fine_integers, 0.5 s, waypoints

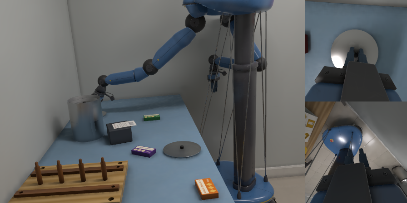R 193 -210 42, 0 0 -100, 5 -100 0, 21. L 686 523 25, 36 22 -91, 51 -86 0, 16. Base. Camera -797 1703 574, 61 -74 -27, -78 -62 -8
19295,-21013,4169,-31383,-814,-32,2079,68563,52292,2497,-28536,-7879,-6332,1609,0,0,0

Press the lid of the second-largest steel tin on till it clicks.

19321,-20984,4174,-31384,-814,-30,2078,67715,54589,16492,-28005,-8940,-6254,0,6,-15,-1
